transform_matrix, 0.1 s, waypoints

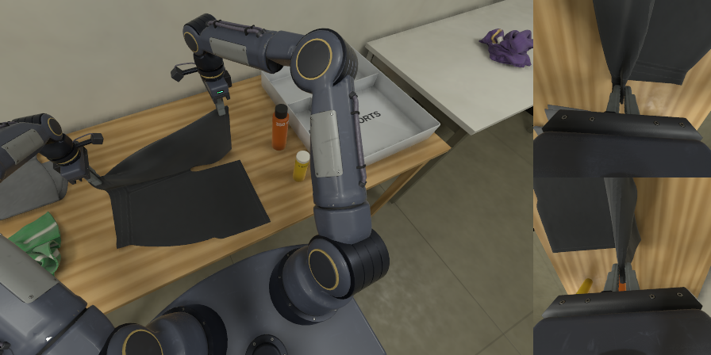R 603 -138 249, -1 -1 -100, 100 0 -1, 11. L 602 290 131, 0 0 -100, -100 0 0, 8. Base. Head -25 59. Camera 36 -28 775, 46 -22 -86, -42 -91 0
right matrix: -0.003 1.000 -0.008 0.603 1.000 0.003 -0.008 -0.138 -0.008 -0.008 -1.000 0.249; gripper: 0.011
left matrix: 0.003 -1.000 -0.002 0.602 -1.000 -0.003 0.002 0.290 -0.002 0.002 -1.000 0.131; gripper: 0.008
base: 0.000 0.000 0.000
head: -0.439 1.029

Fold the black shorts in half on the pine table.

right matrix: -0.001 1.000 -0.004 0.606 1.000 0.001 -0.002 -0.136 -0.002 -0.004 -1.000 0.249; gripper: 0.005
left matrix: 0.004 -1.000 0.000 0.606 -1.000 -0.004 -0.001 0.292 0.001 0.000 -1.000 0.131
base: -0.005 -0.001 0.000
